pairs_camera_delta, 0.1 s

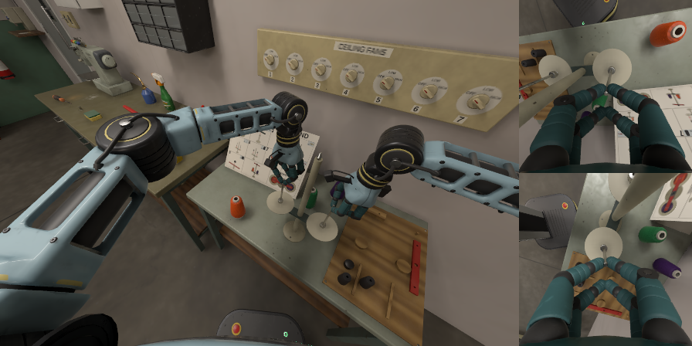R 224 97 476, -10 63 77, 23 -74 63, 0, tips 18 -8 130, 19 8 131, -19 5 130, -19 -5 130. L 89 14 550, 10 72 68, -73 -41 54, 0, tips 19 10 130, 19 -6 130, -19 -5 130, -19 5 130. Base. Camera 671, 0 -68 -73

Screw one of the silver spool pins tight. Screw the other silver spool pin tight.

R: position x=-6 y=+7 z=-6 rotation rx=-3.5 ry=+21.5 rz=+27.1 thumb thumb_x=+0 thumb_y=+16 thumb_z=-8 index index_x=+0 index_y=-25 index_z=-15 middle middle_x=+0 middle_y=-21 middle_z=-14 ring ring_x=+0 ring_y=+21 ring_z=-14 | L: position x=+7 y=+6 z=-8 rotation rx=+3.5 ry=+25.4 rz=+23.5 thumb thumb_x=-1 thumb_y=-15 thumb_z=-7 index index_x=+0 index_y=+23 index_z=-13 middle middle_x=+0 middle_y=+22 middle_z=-13 ring ring_x=+0 ring_y=-22 ring_z=-13 | base forward=+0 left=+0 turn_left=+0.0
